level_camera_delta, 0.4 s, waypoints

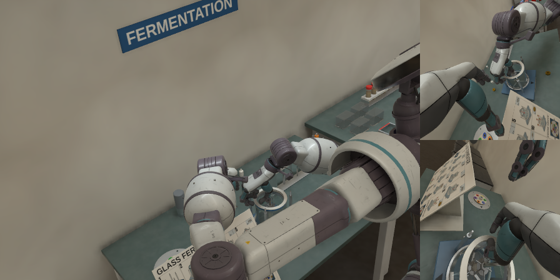R 43 1197 1309, -1 100 2, -100 -1 -10, 6, tips 24 39 133, 26 77 135, 8 54 93. L -51 1048 1185, -1 100 0, -18 0 -98, 119, tips 22 13 152, 34 -128 154, 9 -129 154. Base. Camera 1378, -7 55 83, 99 12 0

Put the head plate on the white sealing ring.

R523437516499501500501t500500500i499500500m500501500 L501500502500500500471t500484501i500519501m500517500 B500500500
